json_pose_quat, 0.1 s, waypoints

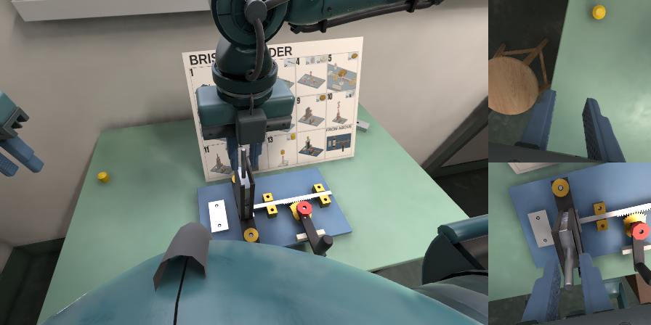R 321 -62 1001, 0 1 -100, 0 -100 -1, 20. L 400 300 983, 0 0 -100, 0 -100 0, 29. Base. Head -12 50. Camera 105 -16 1256, 63 -13 -77, -21 -98 0
{"right": {"position": [0.321, -0.062, 1.001], "rotation": [0.004, -1.000, 0.001, 0.002], "gripper": 0.020}, "left": {"position": [0.400, 0.300, 0.983], "rotation": [0.001, -1.000, 0.002, 0.000], "gripper": 0.029}, "base": [0.000, 0.000, 0.000], "head": [-0.210, 0.871]}

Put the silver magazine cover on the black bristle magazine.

{"right": {"position": [0.319, -0.072, 1.051], "rotation": [-0.001, -1.000, 0.001, -0.001]}, "left": {"position": [0.401, 0.300, 0.983]}, "head": [-0.210, 0.866]}
